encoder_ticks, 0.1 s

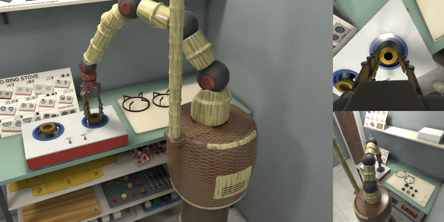R joints -39 36 30 79 0 34 75, 515 399 120, 0 0 -100, -58 -82 0, 58. Torso joints 408. Base. Camera -943 639 1079, 76 -34 -55, -40 -92 1
1600,2461,2394,2948,2051,2435,2896,58,408,0,0,2048

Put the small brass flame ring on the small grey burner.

1599,2467,2390,2942,2048,2445,2899,70,408,0,0,2048
